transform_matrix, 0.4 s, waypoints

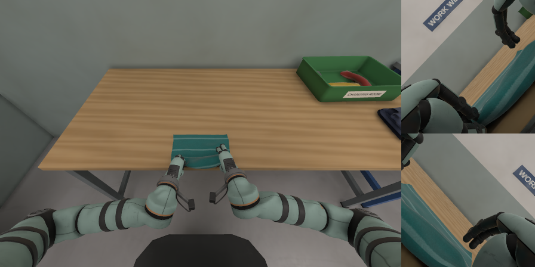R 432 -74 34, 54 8 -84, 83 13 55, 47, tips 13 9 104, 18 69 105, 4 69 105. L 415 69 24, 54 -7 -84, -83 11 -55, 0, tips 15 -29 106, 22 -40 105, 4 -42 106. Base. Head 0 43. Camera 151 0 540, 62 0 -78, 0 -100 0
right matrix: -0.152 0.828 0.540 0.432 0.988 0.127 0.083 -0.074 0.000 0.546 -0.838 0.034; gripper: 0.047; thumb: 0.013 0.009 0.104; index: 0.018 0.069 0.105; middle: 0.004 0.069 0.105
left matrix: -0.130 -0.828 0.545 0.415 -0.991 0.110 -0.070 0.069 -0.003 -0.549 -0.836 0.024; gripper: 0.000; thumb: 0.015 -0.029 0.106; index: 0.022 -0.040 0.105; middle: 0.004 -0.042 0.106
base: 0.000 0.000 0.000
head: -0.001 0.752

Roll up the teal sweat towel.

right matrix: -0.152 0.828 0.539 0.428 0.988 0.127 0.083 -0.074 0.000 0.546 -0.838 0.031; gripper: 0.032; thumb: 0.013 0.017 0.104; index: 0.018 0.061 0.105; middle: 0.004 0.061 0.105
left matrix: -0.131 -0.829 0.544 0.415 -0.991 0.111 -0.069 0.069 -0.003 -0.548 -0.837 0.023; thumb: 0.015 -0.048 0.098; index: 0.017 -0.030 0.101; middle: 0.004 -0.036 0.102
